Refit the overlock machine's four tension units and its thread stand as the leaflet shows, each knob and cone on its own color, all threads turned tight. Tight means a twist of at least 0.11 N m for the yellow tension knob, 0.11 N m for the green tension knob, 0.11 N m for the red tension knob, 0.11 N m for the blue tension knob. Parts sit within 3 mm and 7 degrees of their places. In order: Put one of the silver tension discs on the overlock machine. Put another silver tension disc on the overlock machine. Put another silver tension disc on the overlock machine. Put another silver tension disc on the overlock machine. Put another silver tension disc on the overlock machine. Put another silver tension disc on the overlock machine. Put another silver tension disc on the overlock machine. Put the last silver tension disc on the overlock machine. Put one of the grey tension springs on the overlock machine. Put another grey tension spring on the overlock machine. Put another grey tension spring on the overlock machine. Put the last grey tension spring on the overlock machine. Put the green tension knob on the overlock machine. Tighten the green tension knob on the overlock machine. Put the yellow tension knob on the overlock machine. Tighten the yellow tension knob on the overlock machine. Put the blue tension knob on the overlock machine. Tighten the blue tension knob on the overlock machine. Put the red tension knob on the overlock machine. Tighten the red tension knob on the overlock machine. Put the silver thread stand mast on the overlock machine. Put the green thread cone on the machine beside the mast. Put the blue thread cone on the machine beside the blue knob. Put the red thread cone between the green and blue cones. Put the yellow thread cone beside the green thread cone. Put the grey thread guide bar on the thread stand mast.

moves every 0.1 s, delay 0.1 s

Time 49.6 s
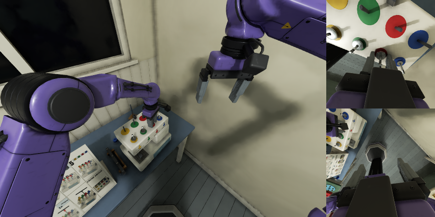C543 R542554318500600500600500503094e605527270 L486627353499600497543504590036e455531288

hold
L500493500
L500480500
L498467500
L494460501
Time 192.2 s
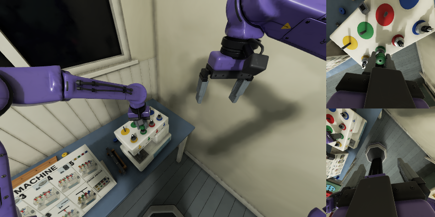C543 R542554318500600500600500503094e605527270 L474619341500600500600500509028e431523282

L500500500500504500500
L500500500500523500500
L500500499500545500500
L500500499500561500500e472518512
L500500499500568500500
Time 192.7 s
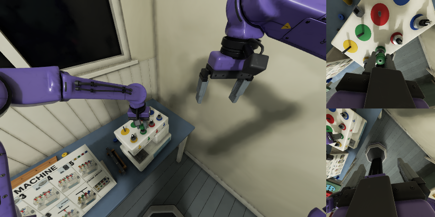C543 R542554318500600500600500503094e605527270 L474619341501600500598500479028e426526284

L500500500500569500500
L500500500500569500500e475525512
L500500500500569500500
L499500500500569500500
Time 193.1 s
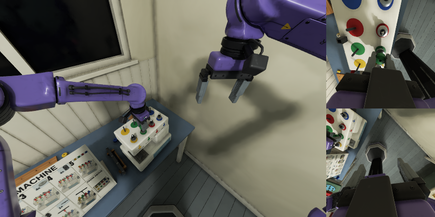C543 R542554318500600500600500503094e605527270 L474619341500600500554500416028e417534288

L499500500500570500500e480525510
L499500500500570500500
L499500500500570500500
L499500501500569500500e485525508
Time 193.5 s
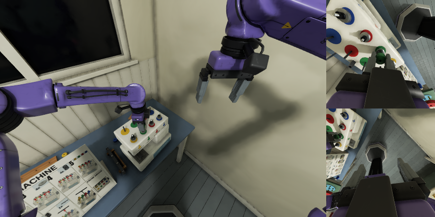C543 R542554318500600500600500503094e605527270 L474619341500600500476500403028e411541291

L499500501500569500500
L499500501500569500500
L499500501500569500500e489525506
L499500501500570500500
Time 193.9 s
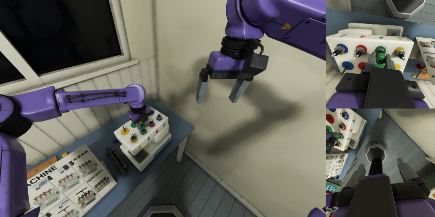C543 R542554318500600500600500503094e605527271 L474619341500600500414500449028e407549293

L499500501500570500500
L500500502500570500500e494522505
L500500502500569500500
L500500502500568500500e495524505
